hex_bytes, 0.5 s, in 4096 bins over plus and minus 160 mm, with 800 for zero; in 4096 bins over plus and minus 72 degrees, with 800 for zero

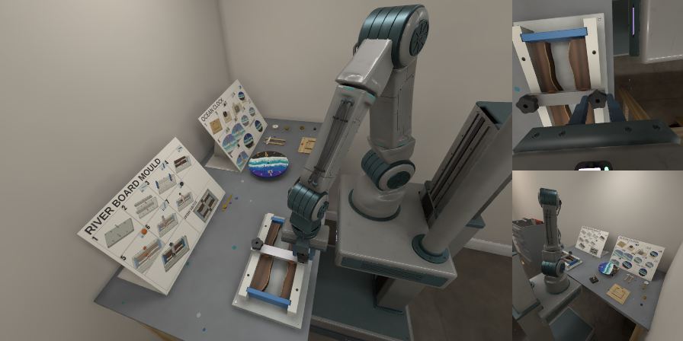R 76 610 327, 0 100 0, 95 0 -32, 34. Base. Camera 704, -6 66 75, 100 9 0

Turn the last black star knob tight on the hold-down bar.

8017FC8017FF803B2CC5D800800800
